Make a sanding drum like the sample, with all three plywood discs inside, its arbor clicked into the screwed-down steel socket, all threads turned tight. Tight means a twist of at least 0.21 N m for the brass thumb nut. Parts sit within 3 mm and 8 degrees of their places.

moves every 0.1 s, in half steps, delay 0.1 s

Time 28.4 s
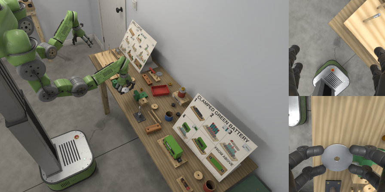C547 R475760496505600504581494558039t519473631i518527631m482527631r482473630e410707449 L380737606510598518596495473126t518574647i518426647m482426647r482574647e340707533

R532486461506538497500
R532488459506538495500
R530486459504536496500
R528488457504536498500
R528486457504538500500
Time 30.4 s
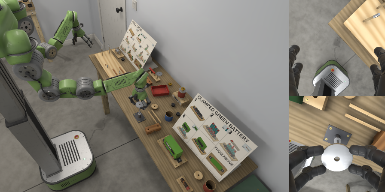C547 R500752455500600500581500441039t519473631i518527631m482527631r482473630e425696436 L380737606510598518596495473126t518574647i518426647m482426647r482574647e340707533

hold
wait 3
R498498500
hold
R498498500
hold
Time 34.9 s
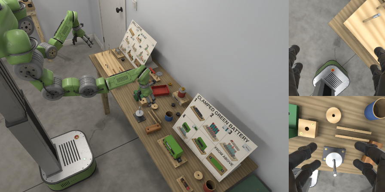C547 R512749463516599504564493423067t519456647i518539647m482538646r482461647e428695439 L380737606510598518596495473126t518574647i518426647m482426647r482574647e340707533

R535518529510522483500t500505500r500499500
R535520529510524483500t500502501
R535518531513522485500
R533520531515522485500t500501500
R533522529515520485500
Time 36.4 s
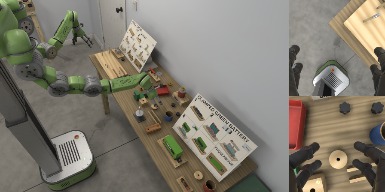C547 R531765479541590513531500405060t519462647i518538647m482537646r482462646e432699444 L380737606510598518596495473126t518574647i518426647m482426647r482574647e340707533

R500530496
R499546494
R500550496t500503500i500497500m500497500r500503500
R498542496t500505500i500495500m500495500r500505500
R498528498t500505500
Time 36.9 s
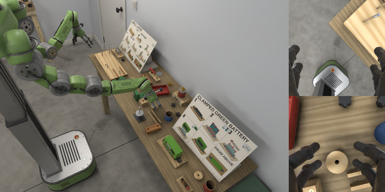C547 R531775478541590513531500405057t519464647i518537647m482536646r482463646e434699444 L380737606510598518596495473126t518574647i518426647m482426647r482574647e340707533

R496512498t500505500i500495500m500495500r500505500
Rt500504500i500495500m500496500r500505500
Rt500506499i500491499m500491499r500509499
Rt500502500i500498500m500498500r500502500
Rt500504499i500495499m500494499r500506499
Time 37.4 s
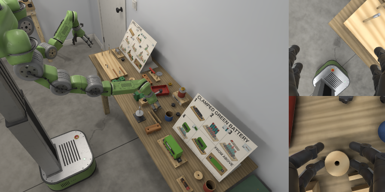C547 R531777478541590513531500405040t518472646i518528646m482530647r482470646e435700444 L380737606510598518596495473126t518574647i518426647m482426647r482574647e340707533

Rt500499500i500502500m500499500r500501500
R498496498
R498482498
R498462498r500502500
R496434496m500498500
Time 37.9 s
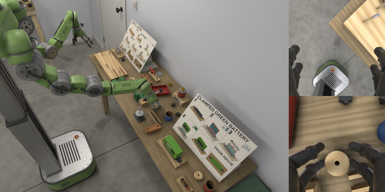C547 R531775478542590514531500405042t518471646i518529646m482531647r482469647e434700444 L380737606510598518596495473126t518574647i518426647m482426647r482574647e340707533

R493414495
R485404485r500503500
R471406473
R454420458m500497500e457516476
R440436446m500497499e449528471
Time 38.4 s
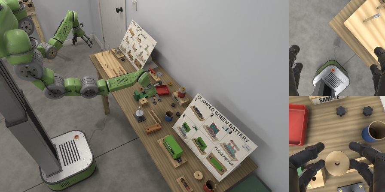C547 R527754475542590514531500405042t518471646i518529646m482531647r482470647e428700441 L380737606510598518596495473126t518574647i518426647m482426647r482574647e340707533

R428456439e442530465
R423466435m500497499r500503499 Le502506504
R424476439m500497499
R430484446m500496499r500504499
R452498462
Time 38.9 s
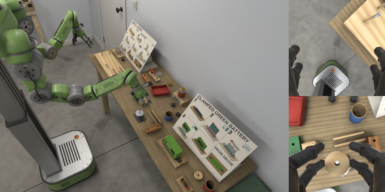C547 R509743460542589514531500405042t518471646i518529646m482530647r482470647e412707433 L380737606510598518596495474126t518574647i518426647m482426647r482574647e340708533

R470516477
R487516489
R495508494
Rr500504499
Rm500496500
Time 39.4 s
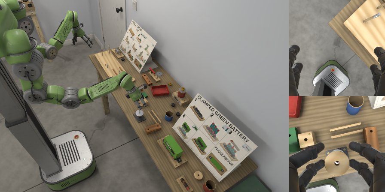C547 R504745456542590514531500405042t518471646i518529646m482530646r482470647e405710430 L380737606510598518596495473126t518574647i518426647m482426647r482574647e340708533

R496498498500502500500
Rr500504499
Rm500495499
Rr500504499
R500502500
R502512500m500495499r500505499
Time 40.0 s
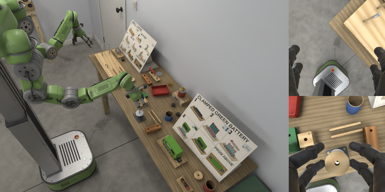C547 R503745456542590513530500405042t518471646i518529646m482530647r482470646e405710430 L380737606510598518596495473126t518574647i518426647m482426647r482574647e340708533

R502526498
R500540498
R498550498
R498564498
R498568500m500494499
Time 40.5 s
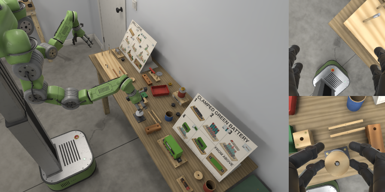C547 R504753456541590513530500405042t518471646i518529646m482530647r482470646e404712430 L380737606510598518596495473126t518574647i518426647m482426647r482574647e340708533

R498556500
R498534498t500495500i500505500m500499499r500501500
R498514498t500491500i500509500m500504499r500495500
Rm500506499r500493500
Rm500506500r500493500
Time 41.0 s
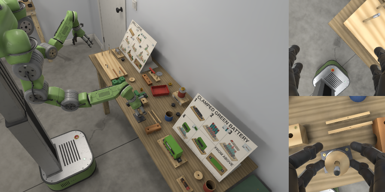C547 R504765456542590513530500405050t519467646i518533646m482531646r482469646e403715430 L380737606510598518596495473126t518574647i518426647m482426647r482574647e340708533

Rm500505500
hold
hold
hold
R500478500
R500454502
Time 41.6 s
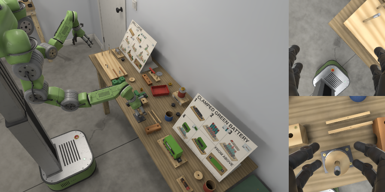C547 R504765456542590513530500405059t518462646i518538646m482538646r482462646e403715430 L380737606510598518596495473126t518574647i518426647m482426647r482574647e340708533

R501424514500498500500
R501412530500494500500
R504424562500488500500
R505454590500486500500
R504486608500484500500
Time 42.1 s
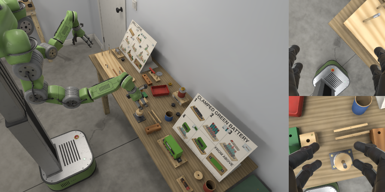C547 R505749463542590515534500406060t519462646i518538646m482538646r482462646e406710432 L380737606510598518596495473126t518574647i518426647m482426647r482574647e340708533

R501506612502482500500
R493516613502482498500
R487516612502482498500
R483516610502482498500
R479514611502482498500
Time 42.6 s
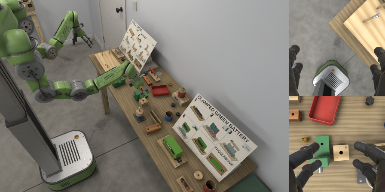C547 R505750492539590521547500412060t519462646i518538646m482538646r482462646e413706443 L380737606510598518596495473126t518574647i518426647m482426647r482574647e340708533

R473516611502482498500
R470516609502482498500
R466518606502484500500
R460516606502484500500
R456516605504484498500
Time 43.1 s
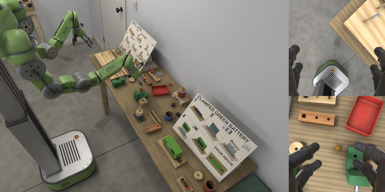C547 R499754520536589527560499420060t519462646i518538646m482538646r482462646e415702455 L380737606510598518596495473126t518574647i518426647m482426647r482574647e340708533

R454516601504484498500
R453520593502484498500
R456526581502486500500
R469536551502490500500
R484538524
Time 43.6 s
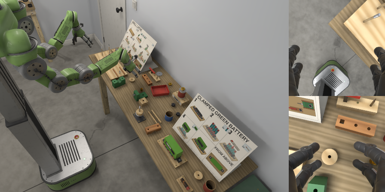C547 R488759546533589532570499429060t519462646i518538646m482538646r482462646e415698468 L380737606510598518596495473126t518574647i518426647m482426647r482574647e340708533

R494526503
hold
hold
hold
hold
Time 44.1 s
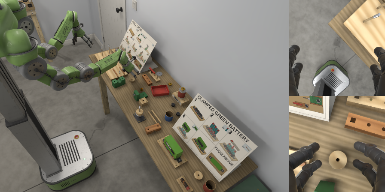C547 R486765549533588533572500430060t519462646i518538646m482538646r482462646e415698470 L380737606510598518596495473126t518574647i518426647m482426647r482574647e340708533

hold
hold
R502498496
hold
R500498496
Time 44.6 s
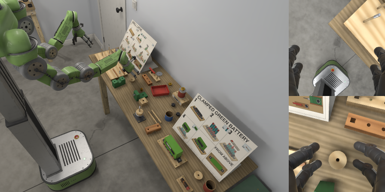C547 R486765549533588533572500430060t519462646i518538646m482538646r482462646e415698470 L380737606510598518596495473126t518574647i518426647m482426647r482574647e340708533

hold
hold
R500514498
R500532498
R500546496
R500550496t500502500i500497500m500497500r500503500
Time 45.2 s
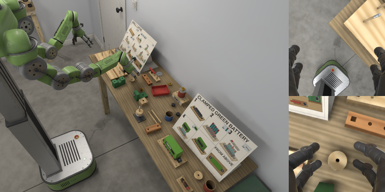C547 R486768549533589533572500430060t519462646i518538646m482538646r482462646e416698471 L380737606510598518596495473126t518574647i518426647m482426647r482574647e340708533

R500542496t500505500i500495500m500495500r500505500
R500528496
Rt500504500i500495500m500495500r500505500
R498502496t500504500i500495500m500496500r500505500
Rm500496500r500505500
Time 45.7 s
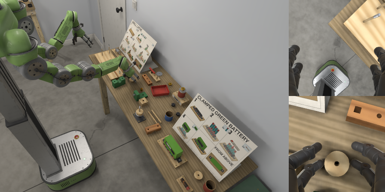C547 R486777549533589533572500430050t518467646i518533646m482533646r482467646e418698472 L380737606510598518596495473126t518574647i518426647m482426647r482574647e340708533

Rt500511498i500485497m500485497r500515496
Rt500516496i500476493m500476493r500524492
Rt500513496i500481494m500478494r500522493
Rt500492502i500511503m500500501r500499501
hold
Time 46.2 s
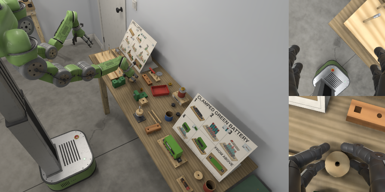C547 R486777549533588533572500430012t518483643i518511641m482530646r482472646e418698472 L380737606510598518596495473126t518574647i518426647m482426647r482574647e340708533

Rm500499501r500499501
hold
R498494496i500502500
R498476496m500497499
R500452496r500502500
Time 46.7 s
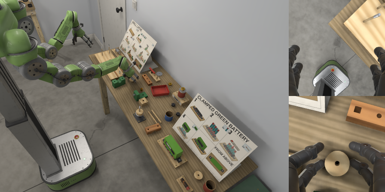C547 R486777549533588533572500430043t519470646i518529647m482531647r482469647e417698472 L380737606510598518596495473126t518574647i518426647m482426647r482574647e340708533

R505422489502502500500e492506483
R511406473500504500500
R525410447500508500500r500503499
R537430424500510500500m500497499
R543456403498514502500r500504499
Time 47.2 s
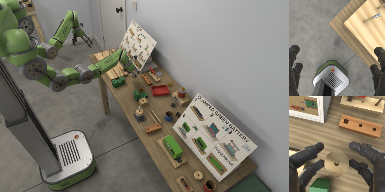C547 R489759544534588533570500428043t518470646i518529646m482530647r482469647e415700467 L380737606510598518596495473126t518574647i518426647m482426647r482574647e340708533

R544472395498516502500m500497500
R543480389500516500500m500497500
R539484388500516500500
R533484386498516500500r500504499
R529484387498518500500m500496499
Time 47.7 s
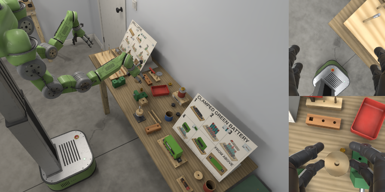C547 R499751519538588529560500420043t518470646i518529646m482530647r482469647e414703453 L380737606510598518596495473126t518574647i518426647m482426647r482574647e340708533

R523484385498518500500
R519482386500518500500r500504499
R515482384500518500500
R511482384498518500500e486512459
R505482383498518500500m500495499r500505499e484514461
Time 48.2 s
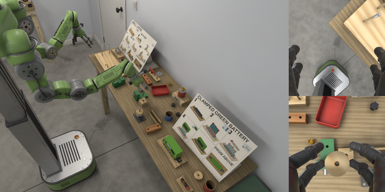C547 R505747490541588523547501412043t518470646i518529646m482530647r482470646e411706441 L380737606510598518596495473126t518574647i518426647m482426647r482574647e340708533

R499482386498518500500
R495484388498518500500r500505500
R492488400498516502500
R491502427500512502500
R494516456500508500500
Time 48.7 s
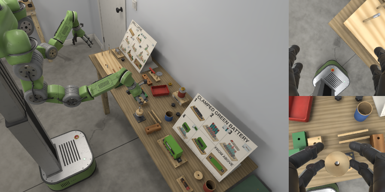C547 R504743462544588516533500406043t519470646i518529646m482530647r482470647e405709432 L380737606510598518596495473126t518574647i518426647m482426647r482574647e340708533

R496516480
Rm500494499r500506499
hold
hold
hold
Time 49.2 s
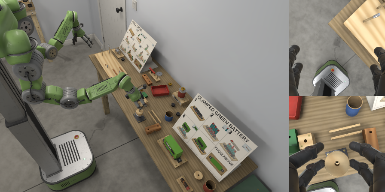C547 R504745456545588514530500405043t518470646i518529646m482530647r482470647e403710430 L380737606510598518596495473126t518574647i518426647m482426647r482574647e340708533

R498500498
R498508498
R500518500
R500528500m500493499r500506498
R498536500
R498548498
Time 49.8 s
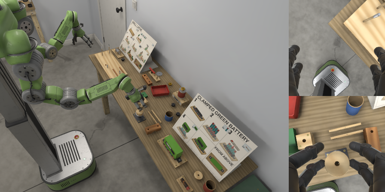C547 R504749456544588514530500405043t518470646i518529646m482530647r482470647e403711430 L380737606510598518596495473126t518574647i518426647m482426647r482574647e340708533

R498556498
R498546498r500506499
R498530498t500497500i500503500m500497499r500503499
R498512498t500492500i500509500m500503499r500497499
Ri500508500m500504500r500495500
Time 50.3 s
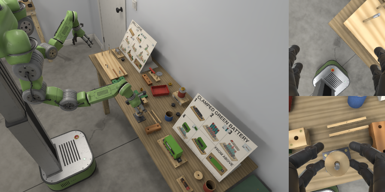C547 R504760456544589514530500405044t518470646i518530646m482530647r482470646e401714429 L380737606510598518596495473126t518574647i518426647m482426647r482574647e340708533

Rm500505500r500494500
Rm500505500r500495500
Rm500504500r500496500
Rm500503500
hold
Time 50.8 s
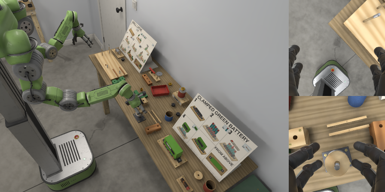C547 R504761456545588514530500405059t519463646i518537646m482537646r482463646e401714429 L380737606510598518596495473126t518574647i518426647m482426647r482574647e340708533

hold
R498478498
R500456498500498500500
R500430498498494502500
R501422494496488504500
R505432491494480505500
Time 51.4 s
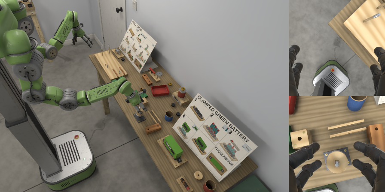C547 R504753456544589515532500405059t519463646i518537646m482538646r482462646e402712429 L380737606510598518596495473126t518574647i518426647m482426647r482574647e340708533

R507458489493472507500
R507480489493466507500
R509494487493464509500
R509498487495462507500
R509498485497462506500
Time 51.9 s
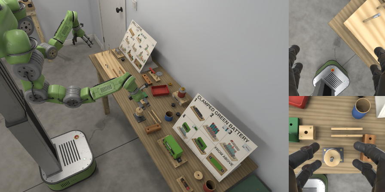C547 R505744454535592519554497416059t519462646i518538646m482538646r482462646e410706429 L380737606510598518596495473126t518574647i518426647m482426647r482574647e340708533

R507498485496462504500
R507496487498462504500e535490493
R507498487498462504500
R507500487498462504500
R509498487500462502500
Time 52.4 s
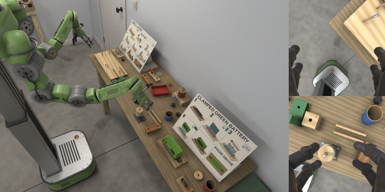C547 R507744451523594527579498439059t519462646i518538646m482538646r482462646e418703427 L380737606510598518596495473126t518574647i518426647m482426647r482574647e340708533

R507498487502462502500
R507498485504462502500
R507498487504462502500
R507498485504462500500
R507498487506464499500
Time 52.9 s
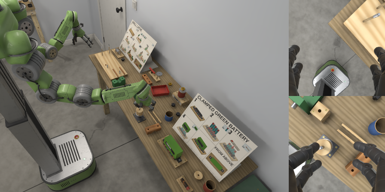C547 R509744448511593534595500469059t519462646i518538646m482538646r482462646e426698424 L380737606510598518596495473126t518574647i518426647m482426647r482574647e340708533

R507500487508466499500
R505498489506468497500
R501498492504480498500
hold
hold
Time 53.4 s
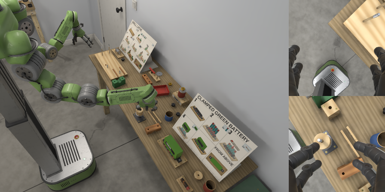C547 R511743446501591541600500497059t519462646i518538646m482538646r482462646e433694422 L380737606510598518596495473126t518574647i518426647m482426647r482574647e340708533

R498496500500500500500
hold
hold
hold
hold
R496498500
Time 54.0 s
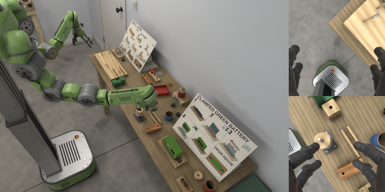C547 R511743445501591541600500497059t519462646i518538646m482538646r482462646e433694421 L380737606510598518596495473126t518574647i518426647m482426647r482574647e340708533

R496498502
hold
hold
hold
B500498500
B501493500
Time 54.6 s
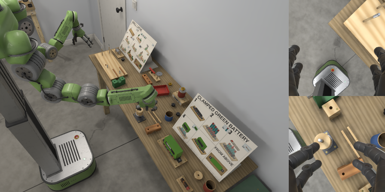C547 R511743446501591541600500497059t519462646i518538646m482538646r482462646e433694422 L380737606510598518596495473126t518574647i518426647m482426647r482574647e340708533

B503486500
B504478501
B505470501
B506462501
B508455501
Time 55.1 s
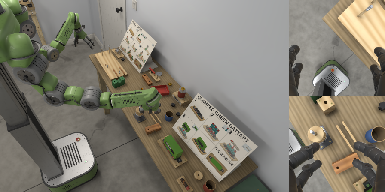C547 R517743439501591540600500497059t519462646i518538646m482538646r482462646e439694415 L386737599510598518596495474126t518574647i518426647m482426647r482574647e345708527

B509450501
B509446501
B510441502
B511437502
B512435502
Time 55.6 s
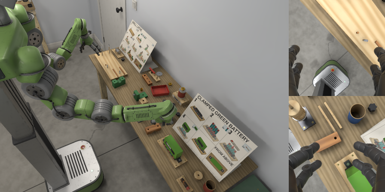C547 R535743418501591541600500498059t519462646i518538646m482538646r482462646e455694395 L402737577510598518596495474126t518574647i518426647m482426647r482574647e361708506

B511433502
B511433502
B512433502
B512434501
B511436501
